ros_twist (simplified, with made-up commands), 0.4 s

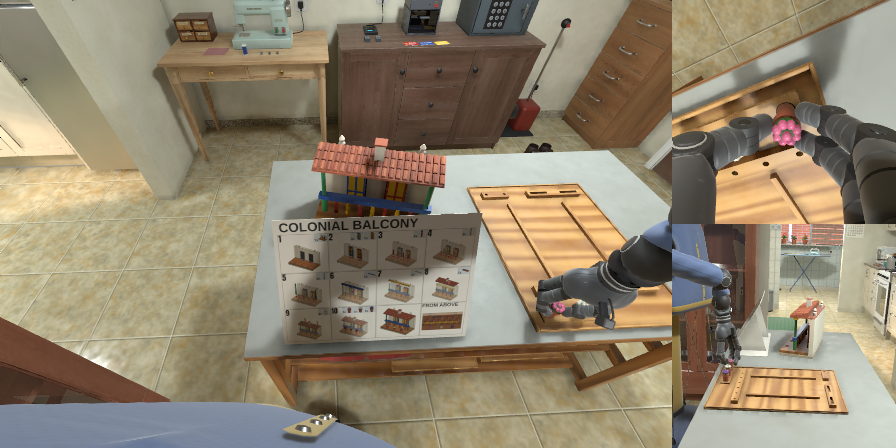R 603 -338 829, 15 1 -99, 2 100 1, 18, tips 0 -21 176, 15 20 178, -15 19 178. Base. Camera 127 22 1481, 60 25 -76, 38 -93 -1

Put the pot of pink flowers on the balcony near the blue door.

twist: {linear: {x: 0.025, y: 0.048, z: 0.090}, angular: {x: 0.00, y: 0.00, z: 0.00}}
gripper: {position: 0.004}
thumb: {thumb_x: 0.000, thumb_y: 0.000, thumb_z: 0.000}
index: {index_x: 0.000, index_y: 0.000, index_z: 0.000}
middle: {middle_x: 0.000, middle_y: 0.000, middle_z: 0.000}
cmd_vel: {linear: {x: 0.000, y: 0.000}, angular: {z: 0.000}}
